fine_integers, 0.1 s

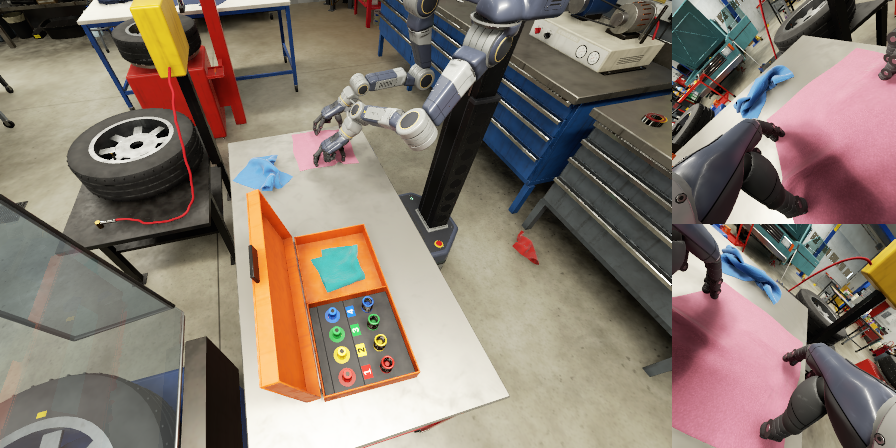R 448 -174 19, 12 -1 -99, 99 -6 12, 96, tips 16 -7 123, 24 103 125, 6 105 125, -10 40 66, -21 39 60. L 491 22 14, 2 -1 -100, -100 5 -2, 96, tips 16 7 123, 24 -105 124, 6 -105 125, -10 -40 66, -21 -39 60. Base. Camera 720 992 817, -16 -61 -77, -97 26 -1
44836,-17400,1933,22168,20961,1179,9600,1594,-734,12324,2378,10346,12509,647,10530,12512,-1000,4021,6568,-2147,3881,5996,49113,2160,1408,-21545,22730,-265,9600,1558,678,12319,2368,-10474,12431,631,-10549,12540,-981,-4036,6594,-2096,-3866,5963,0,0,0

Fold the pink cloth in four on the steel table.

44786,-17424,1689,22145,20938,1200,9600,1651,-752,12267,2397,10525,12512,646,10485,12550,-1007,4024,6542,-2122,3877,6004,49134,2162,1240,-21550,22750,-243,9588,1556,627,12367,2362,-10481,12427,628,-10450,12540,-988,-4045,6566,-2069,-3859,5969,9,7,-1
